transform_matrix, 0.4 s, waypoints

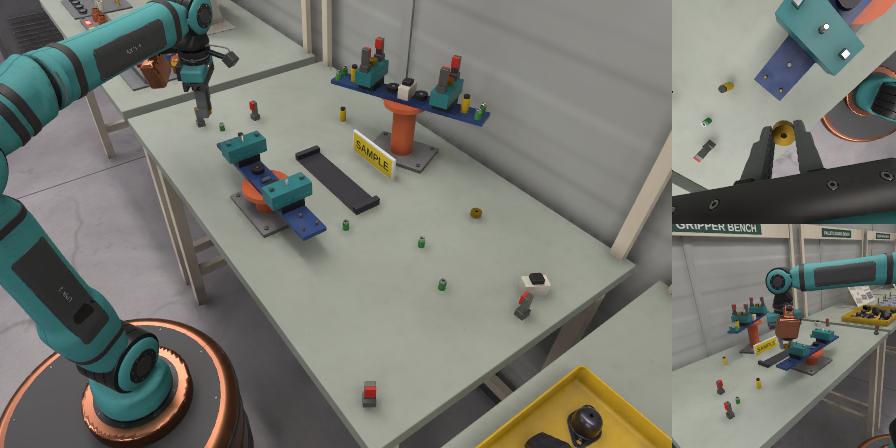R 408 288 182, 0 1 -100, -45 -89 -1, 23. Base. Camera 221 -806 787, 32 67 -67, 90 -44 0
matrix: 0.894 -0.447 -0.001 0.408 -0.447 -0.894 0.010 0.288 -0.006 -0.008 -1.000 0.182; gripper: 0.023
base: 0.000 0.000 0.000

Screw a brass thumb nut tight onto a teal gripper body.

matrix: 0.983 0.185 -0.002 0.458 0.185 -0.983 0.000 0.196 -0.002 0.000 -1.000 0.183; gripper: 0.000
base: 0.000 -0.001 0.000
